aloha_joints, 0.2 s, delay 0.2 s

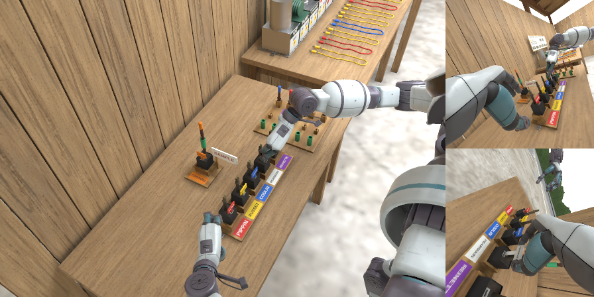R joints 47 47 -43 116 66 -57 -57, 623 -114 140, 48 4 -88, -7 100 1, 25, tips 22 26 153, 22 87 155, 9 56 79. L joints 6 84 -15 116 160 -25 -86, 540 319 214, 22 -52 -83, -59 60 -54, 68, tips 21 -14 153, 30 -102 155, 6 -102 155. Torso joints 520. Base. Camera 150 735 1242, 42 -52 -74, -82 -57 -7
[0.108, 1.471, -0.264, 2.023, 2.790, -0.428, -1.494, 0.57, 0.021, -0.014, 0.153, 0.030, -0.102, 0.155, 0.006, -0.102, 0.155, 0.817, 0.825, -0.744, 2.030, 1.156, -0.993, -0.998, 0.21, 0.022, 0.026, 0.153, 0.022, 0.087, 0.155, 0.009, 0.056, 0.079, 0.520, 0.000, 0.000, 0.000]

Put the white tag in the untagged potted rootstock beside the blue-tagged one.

[0.108, 1.471, -0.264, 2.023, 2.790, -0.429, -1.494, 0.58, 0.021, -0.014, 0.153, 0.030, -0.102, 0.155, 0.006, -0.103, 0.154, 0.791, 0.817, -0.756, 2.005, 1.134, -0.964, -1.012, 0.08, 0.023, 0.040, 0.151, 0.024, 0.073, 0.152, 0.009, 0.056, 0.079, 0.520, 0.000, 0.000, 0.000]
